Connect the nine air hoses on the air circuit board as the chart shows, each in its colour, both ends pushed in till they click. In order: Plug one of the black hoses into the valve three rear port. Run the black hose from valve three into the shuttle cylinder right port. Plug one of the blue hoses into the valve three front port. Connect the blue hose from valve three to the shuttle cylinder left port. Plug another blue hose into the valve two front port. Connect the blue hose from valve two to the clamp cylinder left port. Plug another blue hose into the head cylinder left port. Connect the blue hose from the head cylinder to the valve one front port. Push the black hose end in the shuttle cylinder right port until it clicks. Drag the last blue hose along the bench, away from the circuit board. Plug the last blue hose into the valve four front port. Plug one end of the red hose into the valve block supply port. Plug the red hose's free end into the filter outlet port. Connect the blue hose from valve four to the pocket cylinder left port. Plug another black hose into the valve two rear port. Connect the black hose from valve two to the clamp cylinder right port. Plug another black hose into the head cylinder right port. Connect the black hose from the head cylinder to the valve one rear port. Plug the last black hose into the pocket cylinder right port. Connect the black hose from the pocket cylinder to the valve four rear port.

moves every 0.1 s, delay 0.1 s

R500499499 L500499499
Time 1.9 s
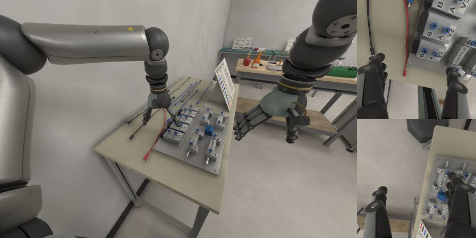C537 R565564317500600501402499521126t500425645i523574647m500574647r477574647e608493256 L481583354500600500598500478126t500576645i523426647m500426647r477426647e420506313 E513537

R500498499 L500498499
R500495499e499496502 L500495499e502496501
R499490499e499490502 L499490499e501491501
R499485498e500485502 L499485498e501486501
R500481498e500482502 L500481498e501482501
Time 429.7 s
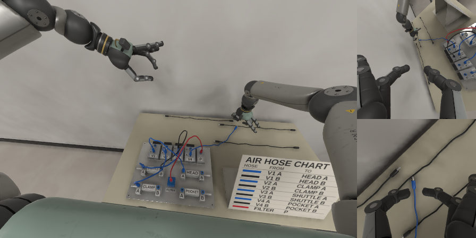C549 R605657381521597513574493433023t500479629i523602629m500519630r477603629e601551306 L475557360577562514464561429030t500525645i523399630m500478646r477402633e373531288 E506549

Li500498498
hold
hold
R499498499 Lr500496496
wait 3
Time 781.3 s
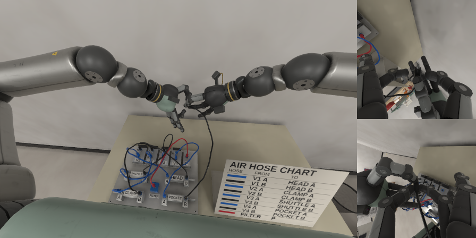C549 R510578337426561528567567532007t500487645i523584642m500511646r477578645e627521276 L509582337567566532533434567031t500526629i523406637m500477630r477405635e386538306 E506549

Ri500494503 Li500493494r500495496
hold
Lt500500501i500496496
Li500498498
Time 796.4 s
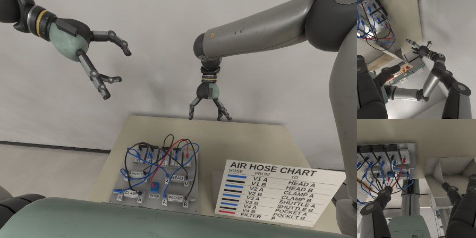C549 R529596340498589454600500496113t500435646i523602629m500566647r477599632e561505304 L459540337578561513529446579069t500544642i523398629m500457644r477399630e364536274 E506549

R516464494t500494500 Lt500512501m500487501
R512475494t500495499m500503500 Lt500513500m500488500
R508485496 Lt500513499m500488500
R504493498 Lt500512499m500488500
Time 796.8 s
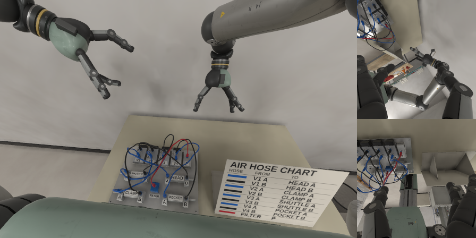C549 R535583338498589454600500496126t500427645i523602629m500574647r477599632e560495296 L459540337578561513529446579094t500557645i523398629m500445646r477399630e364536274 E506549

R502497499 Lt500511500m500488500
Lt500512500m500489500
Lt500507501
hold
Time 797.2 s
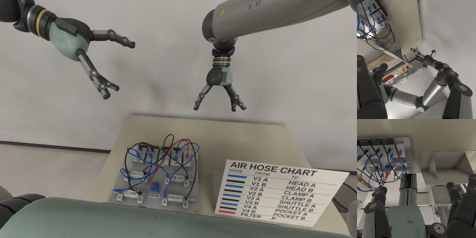C549 R536581338498588453600500497126t500424645i523602629m500574647r477599632e559494295 L459540337578561513529446579126t500572645i523398629m500428646r477399630e364536274 E506549

Lt500503500
hold
R501500498 L501499498
hold
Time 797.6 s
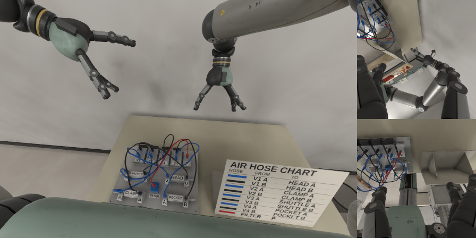C549 R536581338498588453600500497126t500424645i523602629m500574647r477599632e559494295 L459540337578561513529446579126t500576645i523398629m500426646r477399630e364536274 E506549

hold
hold
hold
hold
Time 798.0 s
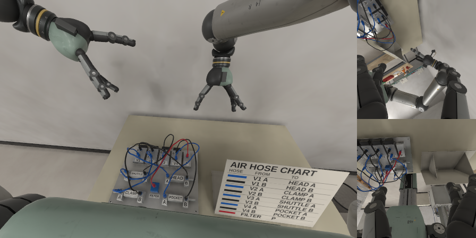C549 R536582338498588453600500497126t500424645i523602629m500574647r477599632e559494295 L459540337578561513529446579126t500576645i523398629m500426646r477399630e364536274 E506549

hold
hold
hold
hold
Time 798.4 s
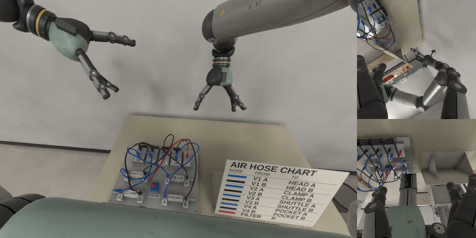C549 R536582338498588453600500497126t500424645i523602629m500574647r477599632e559494295 L459540337578561513529446579126t500576645i523398629m500426646r477399630e364536274 E506549

done
